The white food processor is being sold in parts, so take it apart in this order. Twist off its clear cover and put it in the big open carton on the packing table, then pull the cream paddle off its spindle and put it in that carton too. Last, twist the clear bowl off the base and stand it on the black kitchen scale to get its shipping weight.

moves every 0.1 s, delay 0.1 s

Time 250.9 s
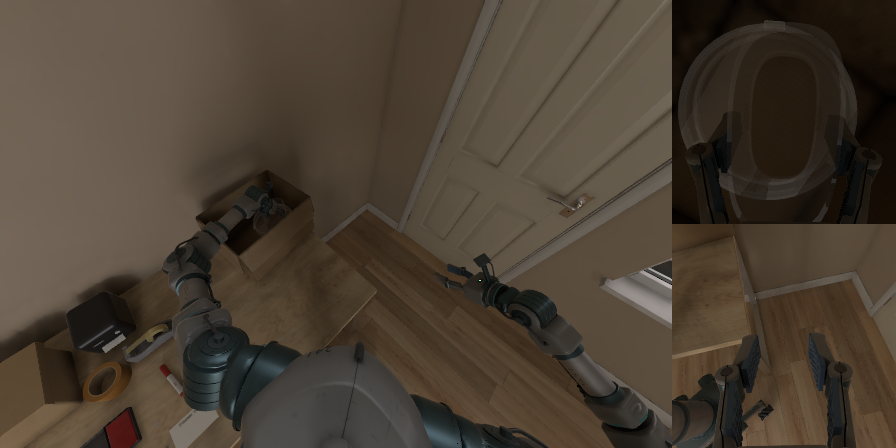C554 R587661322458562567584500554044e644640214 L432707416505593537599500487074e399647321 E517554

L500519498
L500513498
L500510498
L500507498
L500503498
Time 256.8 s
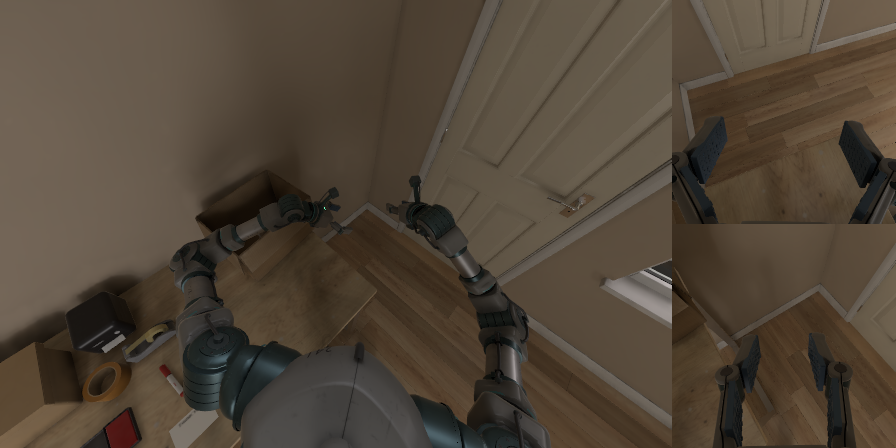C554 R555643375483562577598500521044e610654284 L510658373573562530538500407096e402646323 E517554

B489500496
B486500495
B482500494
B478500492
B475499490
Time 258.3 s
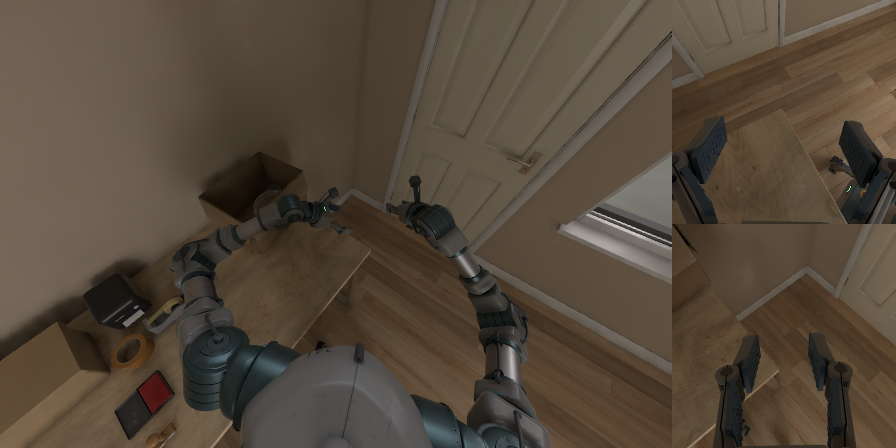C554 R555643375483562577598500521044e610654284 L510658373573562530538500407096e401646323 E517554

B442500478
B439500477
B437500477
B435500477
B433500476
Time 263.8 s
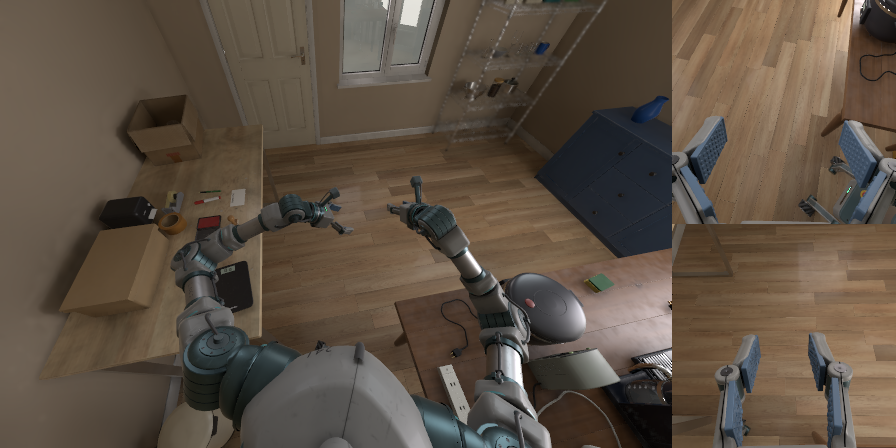C554 R557643375484562577598500521044e612654283 L512658373573561530538500407096e404646323 E517554

B484482440
B483481434
B482480429
B480479425
B479478421
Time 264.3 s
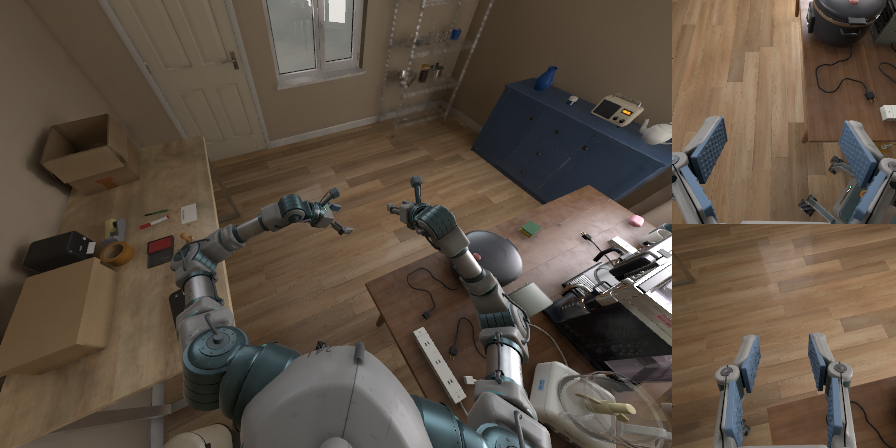C554 R556643375483562577598500521044e610654284 L511658373573562530538500407096e402646323 E517554

B479477419
B479476418
B479476418
B479477419
B479478421
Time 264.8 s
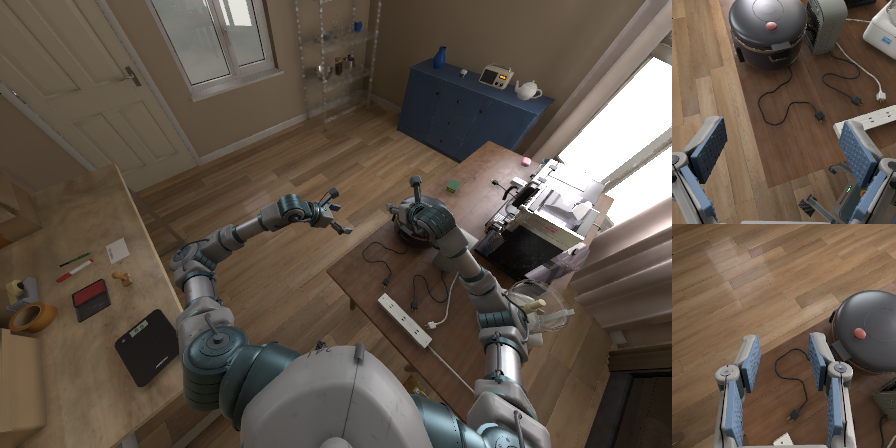C554 R555643375483562577598500521044e609654284 L510658373573562530538500407096e401646323 E517554

B480478424
B482479429
B483481435
B485483441
B487485447
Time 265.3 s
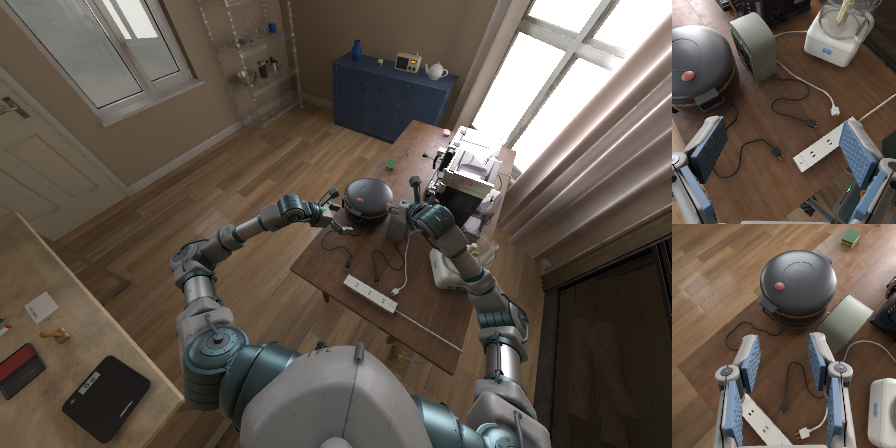C554 R555643375483561577598500521044e609654285 L510658374573562530538500407096e400646324 E517554

B489487455
B491489464
B493492473
B495494482
B498497491
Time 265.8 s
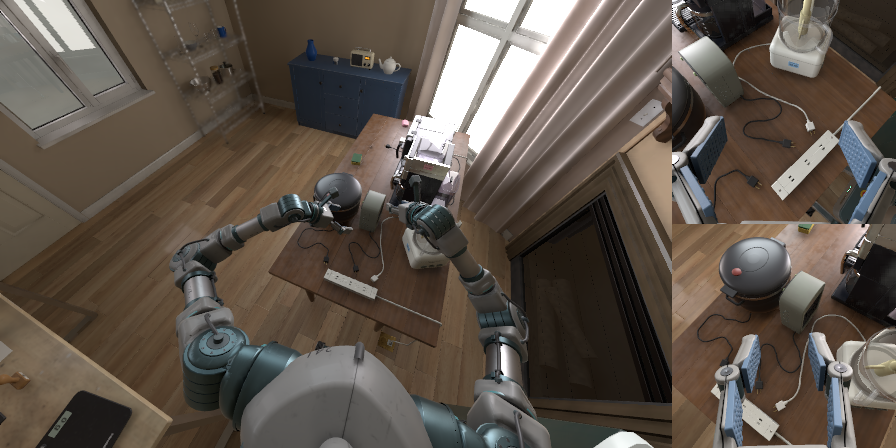C554 R555643375483561577598500521044e608654285 L510658374573562530538500407096e400646324 E517554

hold
hold
hold
hold
hold
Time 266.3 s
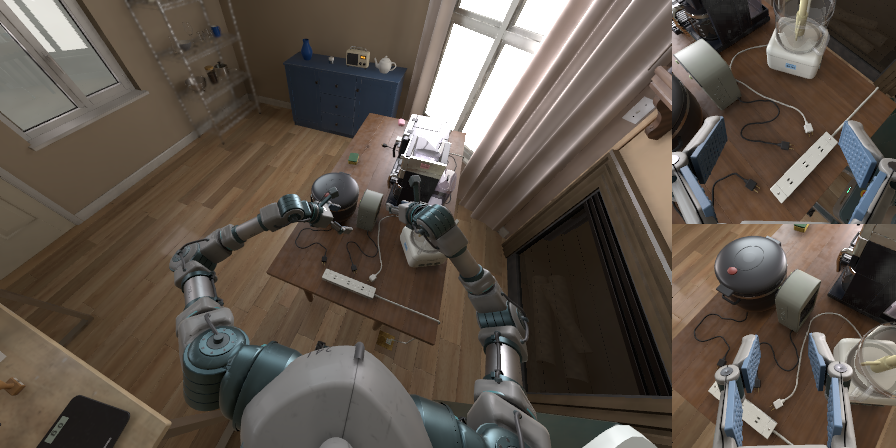C554 R555643375483562577598500521044e610654284 L510658373573562530538500407096e402646323 E517554

hold
hold
hold
hold
hold
B505496500
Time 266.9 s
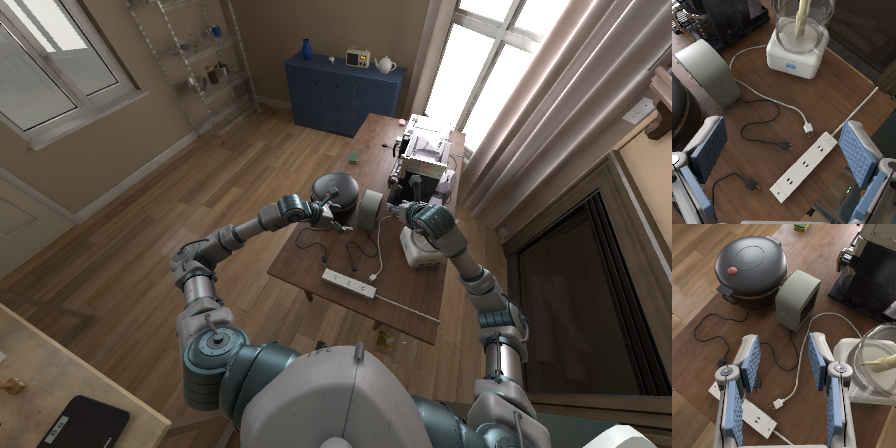C554 R555643375483562577598500521044e610654285 L510658373573562530538500407096e402646323 E517554

B514486499
B523476499
B527472499
B524475500
B514486500
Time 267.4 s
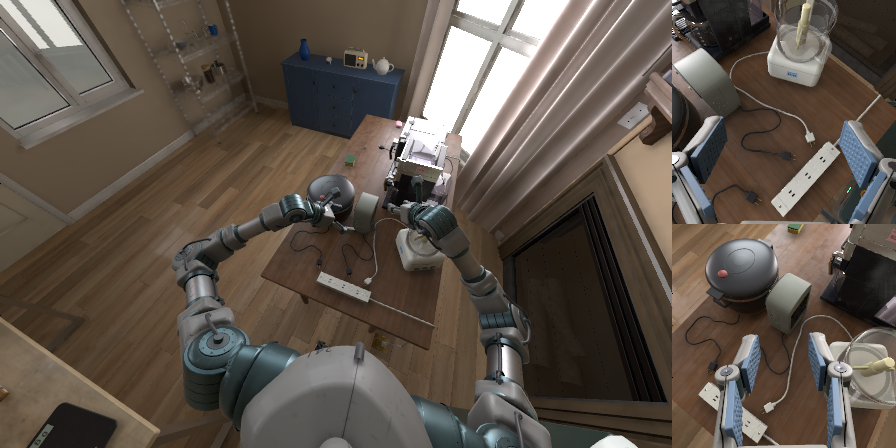C554 R558644375484562577598500521044e615654283 L513659373573562529538500407096e408647324 E518554

hold
hold
hold
hold
hold
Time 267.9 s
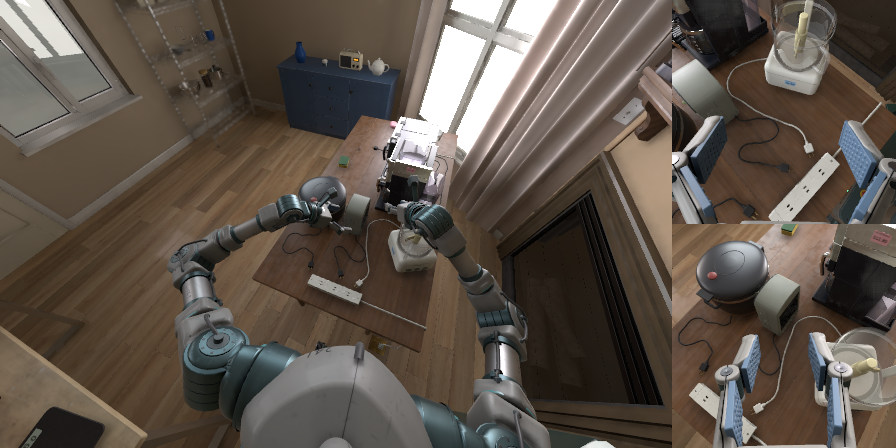C554 R553643376483561577598500521044e608654287 L509658374573562530538500407096e399646324 E517554

hold
hold
hold
hold
R505502499 L505501497
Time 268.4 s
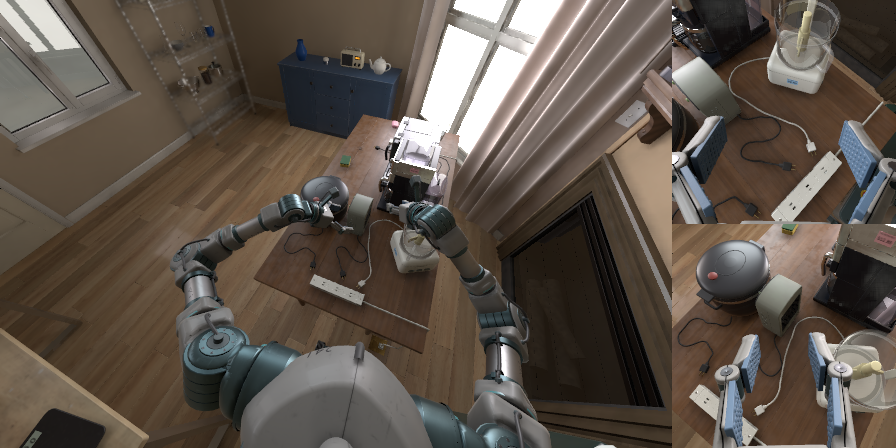C554 R556643375483561577598500521044e611654284 L511658373573562530538500407096e402646324 E517554

R508506501499500500511 L509505498500500500460
R515512502497500499500 L517511496500500500460
R523518503496500499500 L526516494500500500460
R533525503496500499500 L535520491500500501460
R539529503495500499500 L542523489
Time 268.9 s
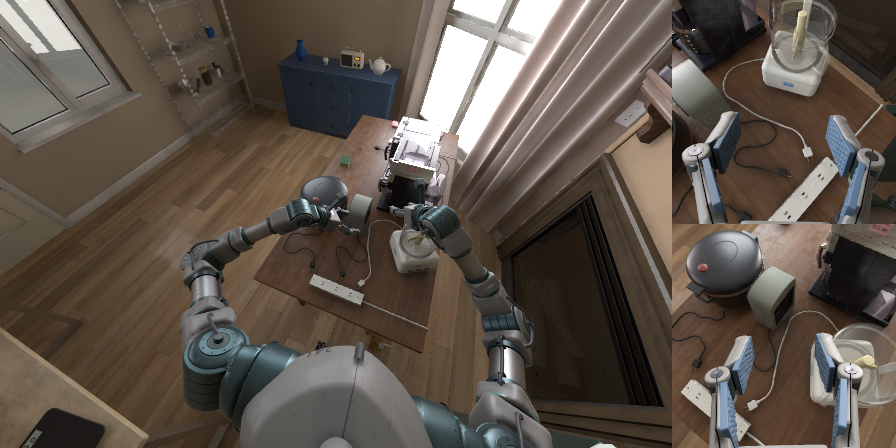C554 R564650377484565574598500521055e615656280 L520664372573562529538500407056e411652327 E517554

R543530503494500499500 L545524489
R543531504494500499500 L545525489
R541531504495500499500 L544526489
R540530504495500499500 L543526489500499501500
R539530504494501499500 L543525489
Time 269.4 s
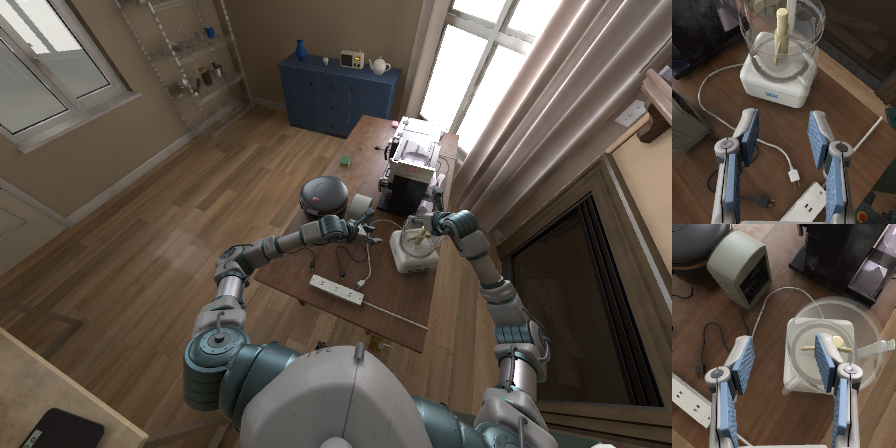C554 R585668380485573567598500521055e620657273 L543679367572563529538500407045e431664329 E517554

R537531505495501498500 L543525489
R530531507496500498500 L541527491500500500500e539512497
R522529508497500499500 L537528493
R512524509498500499500 L531530497500500500500
R503520509 L525532500
